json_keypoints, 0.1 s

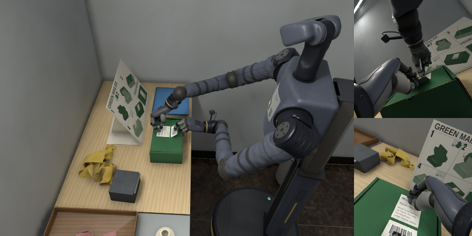R 622 -50 896, -6 34 -94, 98 19 1, 0, tips 15 41 124, 24 50 125, 6 48 123, -9 41 60, -21 40 55. L 527 -70 905, 80 17 -58, -54 -22 -81, 0, tips 15 -36 124, 23 -49 125, 6 -52 125, -11 -43 56, -22 -42 51. Base. Camera 296 906 1949, 17 -70 -69, -97 -24 1
{"right": {"points": [628.5, -90.5, 1008.6, 612.0, -51.8, 895.7, 631.6, -48.0, 896.0], "thumb": [15.0, 40.6, 124.0], "index": [23.8, 49.7, 125.0], "middle": [5.7, 47.8, 122.6], "ring": [-9.5, 40.9, 60.5], "little": [-21.2, 40.2, 54.7]}, "left": {"points": [431.2, -90.4, 974.7, 521.8, -72.6, 897.3, 532.6, -68.3, 913.6], "thumb": [14.5, -35.7, 124.5], "index": [23.2, -49.2, 124.9], "middle": [5.8, -51.7, 124.7], "ring": [-10.6, -42.7, 55.8], "little": [-21.7, -41.6, 51.2]}, "base": [0.0, 0.0, 0.000]}

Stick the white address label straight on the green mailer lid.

{"right": {"points": [627.3, -92.2, 1000.4, 609.5, -53.8, 887.6, 629.2, -50.0, 887.6], "thumb": [15.1, 44.1, 122.9], "index": [23.5, 47.7, 124.0], "middle": [6.5, 48.7, 123.8], "ring": [-9.6, 41.1, 60.5], "little": [-20.4, 40.2, 55.4]}, "left": {"points": [431.6, -91.4, 977.5, 520.3, -74.4, 897.5, 534.8, -68.6, 919.1], "thumb": [14.5, -32.7, 123.5], "index": [23.2, -54.2, 124.9], "middle": [5.8, -56.7, 124.7], "ring": [-10.8, -43.0, 55.3], "little": [-21.3, -41.5, 51.3]}}
